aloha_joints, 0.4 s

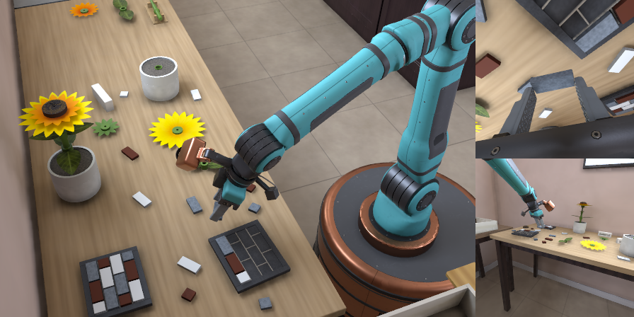R joints 5 0 110 -21 51 48, 707 -115 81, 31 -30 -90, 68 73 -1, 52. Camera 1146 567 1017, -43 -58 -69, -80 59 0
[0.084, 0.002, 1.927, -0.359, 0.883, 0.844, 0.47]

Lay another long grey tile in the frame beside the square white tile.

[-0.041, -0.010, 1.950, -0.240, 0.800, 0.544, 0.46]
